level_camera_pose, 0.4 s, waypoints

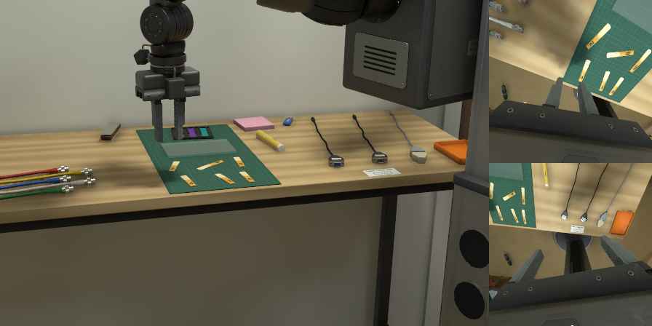R 231 249 1592, 0 100 0, 81 0 58, 110. L -137 453 1467, 0 100 0, 90 0 44, 29. Base. Camera 555, 0 33 94, 100 -1 0
R558562648500600500581500558110 L466613617500600500590500544029 B500500500

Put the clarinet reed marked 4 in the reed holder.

L476631617500600500592500538029
